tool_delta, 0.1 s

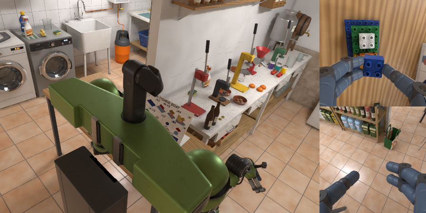R 575 870 684, 70 70 -13, -20 2 -98, 43, tips 0 -30 145, 12 30 146, -12 30 146. L -191 1129 1311, 15 97 20, 68 -25 69, 25, tips 0 22 145, 12 -20 146, -12 -20 146. Base. Camera 1259, 7 58 81, 99 -12 0

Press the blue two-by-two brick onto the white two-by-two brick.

R500499500500500500499t500500500i500500500m500500500 L531502509531497490485t500471487i500527488m500528487 B500500500
